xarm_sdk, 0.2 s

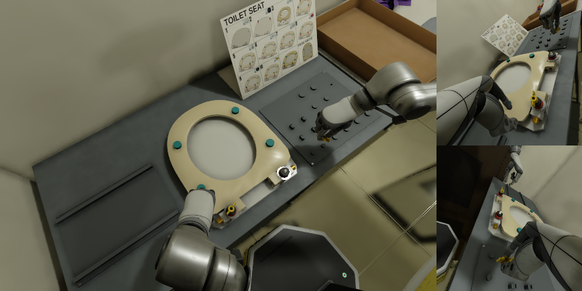R 409 -233 76, 0 2 -100, 40 92 1, 5, tips 16 34 134, 19 61 136, 7 49 68, -11 47 60. L 411 210 119, 0 0 -100, -80 59 0, 10, tips 16 -32 134, 16 -69 135, 7 -47 81, -11 -43 71. Base. Camera 295 226 711, 40 -22 -89, -56 -83 -4
right.set_servo_cartesian([409.1, -233.0, 75.6, 179.1, -0.4, 156.7])
right.set_gripper_position(40)
right.move_thumb(15.8, 33.7, 134.1)
right.move_index(18.6, 60.9, 136.2)
right.move_middle(7.1, 48.6, 67.8)
right.move_ring(-10.7, 46.7, 60.2)
left.set_servo_cartesian([410.7, 209.7, 119.2, -179.9, 0.3, -126.5])
left.set_gripper_position(80)
left.move_thumb(15.5, -32.1, 134.0)
left.move_index(16.3, -69.0, 135.0)
left.move_middle(7.0, -47.1, 80.6)
left.move_ring(-10.7, -43.5, 71.3)
base.move(0.0, 0.0, 0.0)

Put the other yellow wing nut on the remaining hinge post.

right.set_servo_cartesian([407.3, -170.6, 88.8, 178.7, 0.4, 147.2])
right.set_gripper_position(0)
right.move_thumb(17.3, 48.3, 129.8)
right.move_index(19.7, 46.3, 130.1)
right.move_middle(7.1, 48.3, 67.5)
right.move_ring(-10.7, 46.8, 60.2)
left.set_servo_cartesian([396.7, 164.0, 113.6, -179.6, -0.1, -128.0])
left.set_gripper_position(81)
left.move_thumb(15.0, -32.2, 133.7)
left.move_index(15.9, -69.5, 135.0)
left.move_middle(6.9, -47.0, 80.7)
left.move_ring(-10.7, -43.5, 71.6)
